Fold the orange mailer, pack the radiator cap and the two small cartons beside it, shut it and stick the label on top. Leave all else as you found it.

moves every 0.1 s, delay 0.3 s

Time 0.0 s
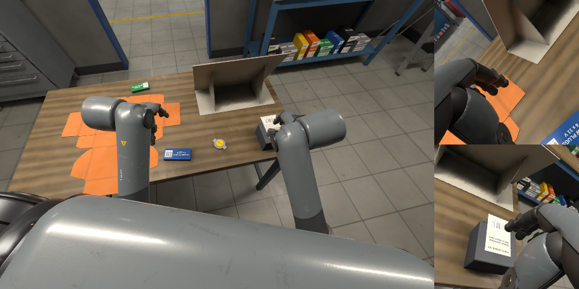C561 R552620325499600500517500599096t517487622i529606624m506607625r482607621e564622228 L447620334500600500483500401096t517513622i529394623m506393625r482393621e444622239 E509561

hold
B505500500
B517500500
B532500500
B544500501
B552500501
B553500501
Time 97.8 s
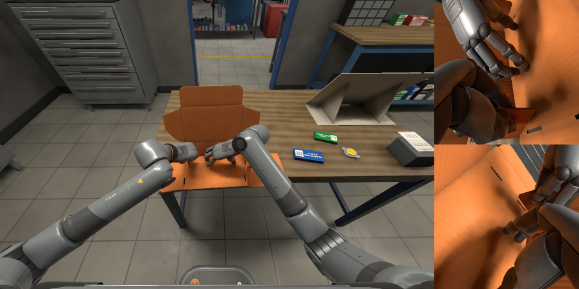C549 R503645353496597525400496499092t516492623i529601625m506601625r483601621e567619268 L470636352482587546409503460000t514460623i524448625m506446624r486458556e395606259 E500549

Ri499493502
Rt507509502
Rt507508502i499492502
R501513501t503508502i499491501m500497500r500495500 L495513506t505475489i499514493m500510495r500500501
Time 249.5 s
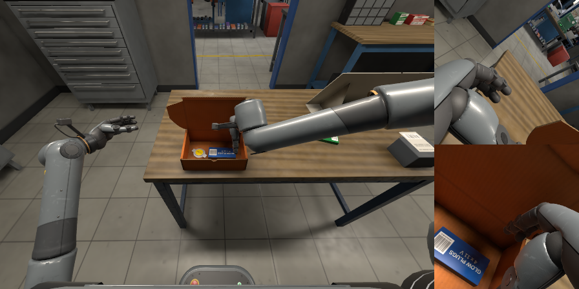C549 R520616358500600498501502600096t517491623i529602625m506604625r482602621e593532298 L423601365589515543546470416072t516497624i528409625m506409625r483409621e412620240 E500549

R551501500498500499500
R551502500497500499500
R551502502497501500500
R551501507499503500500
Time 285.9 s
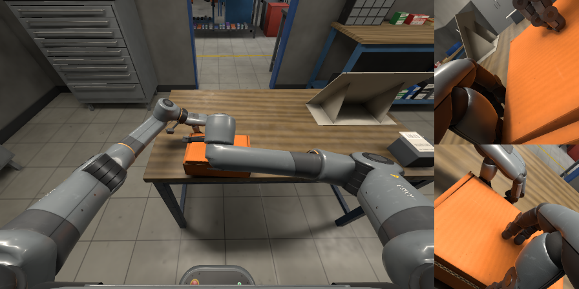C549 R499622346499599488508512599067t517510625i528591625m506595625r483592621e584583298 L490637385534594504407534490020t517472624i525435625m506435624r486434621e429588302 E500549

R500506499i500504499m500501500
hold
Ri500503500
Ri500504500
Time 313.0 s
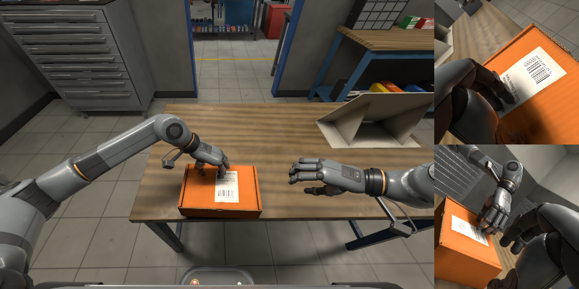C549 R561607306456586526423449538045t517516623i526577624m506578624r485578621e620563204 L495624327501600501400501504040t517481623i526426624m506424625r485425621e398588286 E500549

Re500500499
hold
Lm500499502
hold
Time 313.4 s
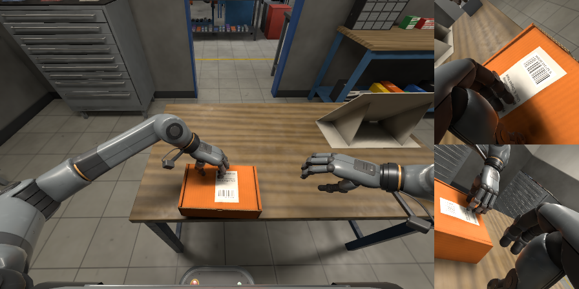C549 R569606308465591524425458551045t517516623i526577624m506578624r485578621e619560201 L495624327501600501400501504040t517482624i526426624m506424625r485425621e398588286 E500549

hold
R499501503
R499502504 Lm500500502
hold
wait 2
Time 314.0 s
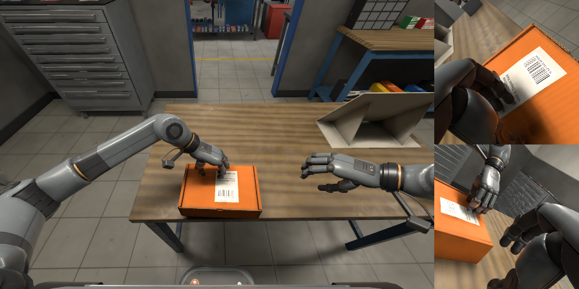C549 R569606308465591524425458551045t517516623i526577624m506578624r485578621e619560201 L495624327501600501400501504040t517481624i526426624m506424625r485425621e398588286 E500549

L497506501
L498500501
L500495501
L503491500
L513491495497500500500m500501499
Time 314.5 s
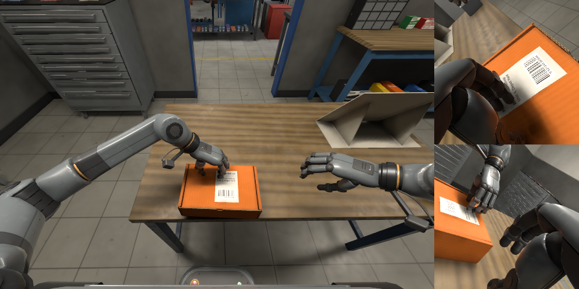C549 R568606309465591524425458551045t517516623i526577624m506578624r485578621e619560202 L495624327500600501400500504040t517481624i526426624m506424625r485425621e398588286 E500549

L523495490495499500500m500501498
L527498489495498500500
L526500491495499499500
R500500500 L516505495
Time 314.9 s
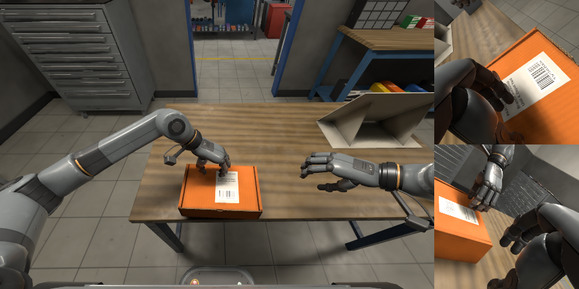C549 R569606308465591524425458551045t517516623i526577624m506578624r485578621e619560201 L498621325499600498400499504040t517482624i526426624m506424627r485425621e400587288 E500549

L504511497
L499514499500499500500
L499514500
L499510500
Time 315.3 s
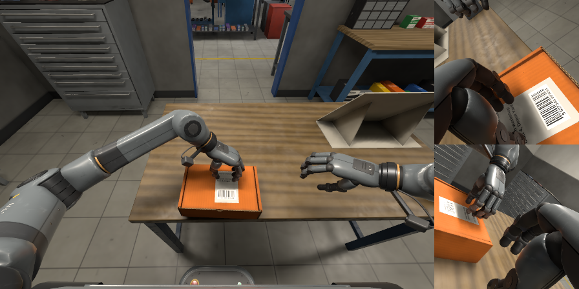C549 R568606308465591524425458551045t517516623i526577624m506578624r485578621e619560201 L507621321499600492400500503040t517481624i526426624m506425625r485425621e406589292 E500549

L498507500499500501500m500498501r500499500
L498498501
L496489498m500497502
L486487486
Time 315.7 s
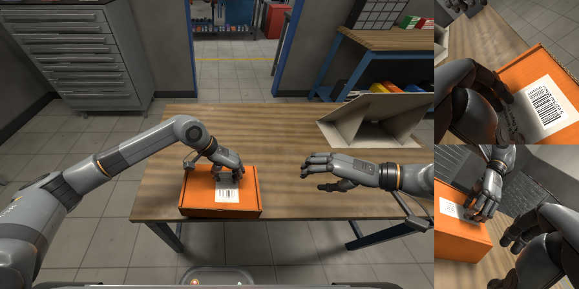C549 R569606309465591524425458551045t517516623i526577624m506578624r485578621e619560202 L508624322501600493400501502039t517482624i526426624m506427623r485426621e406590292 E500549

L476492474m500500501
L481503480m500501499
L492511493m500501499e495506489
L499515501
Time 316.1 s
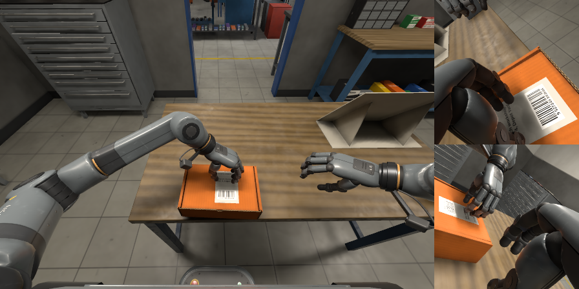C549 R568606308465591524425458551045t517516623i526577624m506578624r485578621e619560201 L505621318500600491400500502040t517482624i526426624m506424625r485425621e403588289 E500549

L501514502
L500509500
L499506500
L499497501m500497502
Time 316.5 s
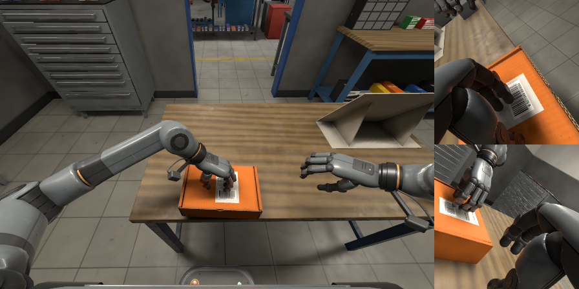C549 R569606308465591524425458551045t517516623i526577624m506578624r485578621e619560201 L500624314500600491400500502040t517482624i526426624m506425624r485425621e399590284 E500549

L501488498
L513486486
L523492475
L517503481m500501500
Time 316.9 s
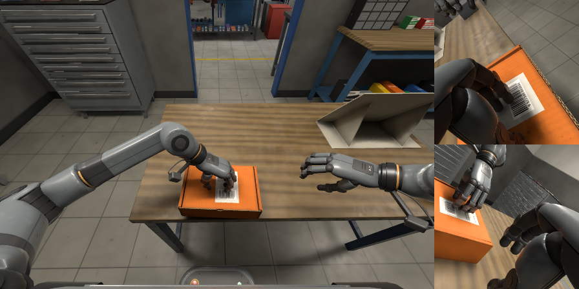C549 R569606308465591524425458551045t517516623i526577624m506578624r485578621e619560201 L500624314500600492400500502039t517481624i526426624m506426624r485425621e399590284 E500549

L506511493
L500514500
L499513501
L499509500
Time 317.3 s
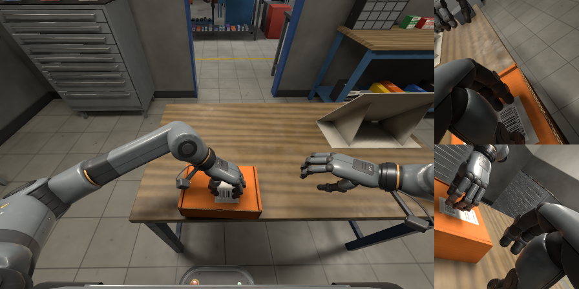C549 R569606308465591524425458551045t517516623i526577624m506578624r485578621e619560201 L506621307500600491400500502040t517482624i526426624m506424625r485425621e402590287 E500549

Lm500499501
L498507500m500498501
hold
Lm500498502
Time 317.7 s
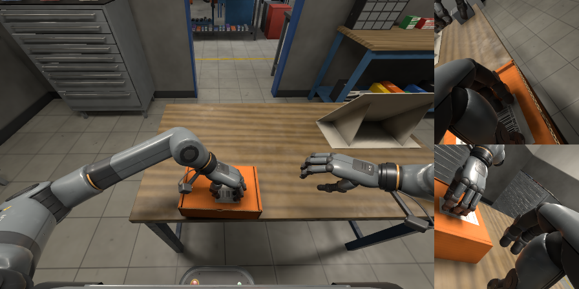C549 R569606309465591524425458551045t517516623i526577624m506578624r485578621e619560202 L507625307501600492400501502039t517482624i526426624m506426624r485425621e402592286 E500549

Lt500500499m500498502
Rt500497500i500504500m500503500r500503500 L498505500t500503499i500497500m500495502r500497500
Rt500491500i501509500m500509500r499509500 L498493501t501509499i501491500m500487502r499490500
Rt500486500i501514500m500514500r499514500 L495479502t500514500i501486500m500479501r499484500
Rt500483500i502516500m500517500r499516500 L486473504501499499500t500517500i502484500m500480499r498483500
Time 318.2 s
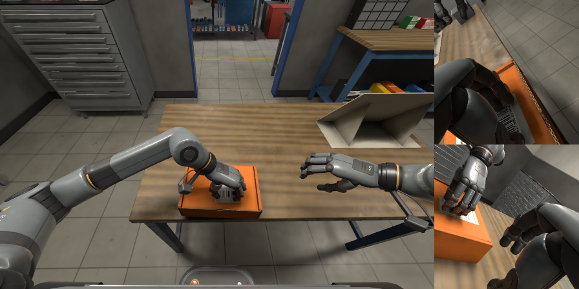C549 R569606309465591524425458551045t517516623i526577624m506578624r485578621e619560201 L507625307501600492400501502039t517482624i526426624m506426623r485425621e402592286 E500549

Rt500485500i501512500m500514500r499513500 L475476507502498497500t500517500i502483500m500485499r499486500
Ri501508500r499508500 L462482510503497496500t500512500i501489500m500493499r499490500
L452487512504497495500m500498500
L448490512504496494500r500498500
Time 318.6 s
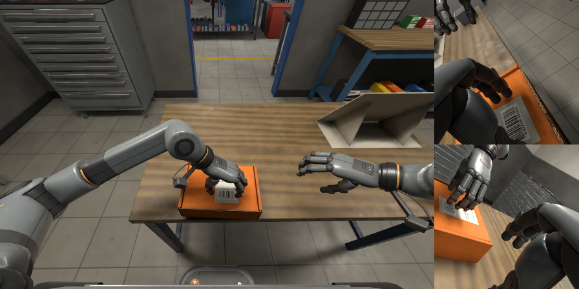C549 R568606308465591524425458551073t517503623i528591625m506592625r483592621e619560201 L504618307501600492400501501069t517495623i527412625m506407625r484409621e399589286 E500549

L448491511504496494500
L447492509503496495500e475486453
L447493506501496494500e481489453
L446494504500496494500e485489454
